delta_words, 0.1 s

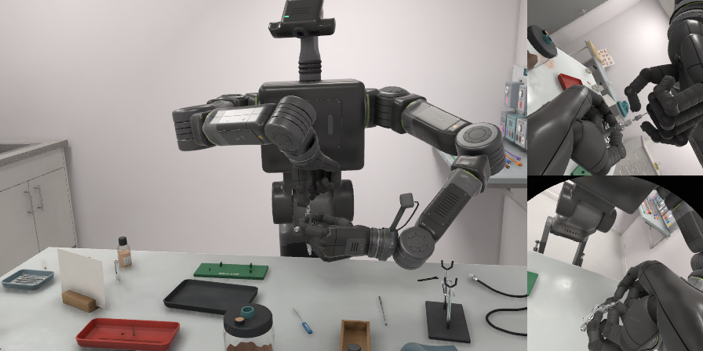R 82 295 930, 2 99 10, 49 -10 87, 6, tips 17 32 106, 18 62 108, 7 44 74, -10 40 66, -22 39 59. L 70 326 939, -70 -21 68, 70 -2 72, 0, tips 18 -36 106, 19 -55 108, 7 -45 62, -11 -43 55, -23 -42 51. Base. Camera 502, -1 24 97, 100 4 0

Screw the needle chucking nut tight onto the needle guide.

R up 1 away 1 ccw 15 open 1t500500500i501499500m500500499r500500500l500500499 L right 1 up 1 tipaway 0t503480488i505520483m500500499r500500500l501500499 B500500500
